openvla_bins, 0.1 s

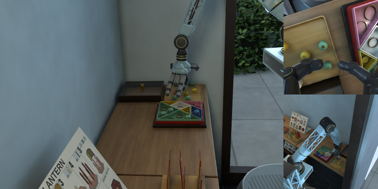R 223 -21 1860, 2 96 29, -47 27 -84, 33, tips 0 -30 158, 30 123 159, 0 27 160, -30 124 157. Base. Camera 1551, -6 -93 -37

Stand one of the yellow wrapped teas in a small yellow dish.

135 126 144 128 131 130 55 128 128 128 128 129 127 128 128 128 128 128 128 128 128 128
